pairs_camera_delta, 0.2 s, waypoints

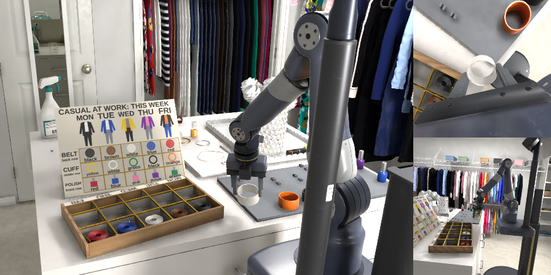R 123 159 1282, 8 84 54, 97 5 -23, 64. Base. Camera 1592, 3 -94 -34

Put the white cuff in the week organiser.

position x=-52 y=-7 z=+8 rotation rx=-2.7 ry=-0.5 rz=+1.2 grip=-10 | base forward=+0 left=+0 turn_left=+0.0
